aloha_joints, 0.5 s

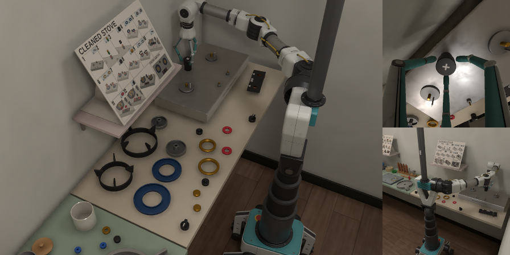R joints 93 52 -85 46 -93 96 -16, 646 -491 129, -1 2 -100, -98 -18 1, 55, tips 0 -34 199, 29 17 199, -29 17 199. Torso joints 374. Base. Camera 27 1229 1434, 23 -67 -70, -94 -33 0
[1.619, 0.909, -1.478, 0.803, -1.624, 1.667, -0.287, 0.31, 0.000, -0.034, 0.199, 0.029, 0.017, 0.199, -0.029, 0.017, 0.199, 0.374, 0.000, 0.000, 0.000]

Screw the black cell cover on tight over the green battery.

[1.615, 0.912, -1.471, 0.804, -1.624, 1.665, -0.003, 0.26, 0.000, -0.032, 0.199, 0.025, 0.015, 0.200, -0.026, 0.014, 0.199, 0.374, 0.000, 0.000, 0.000]
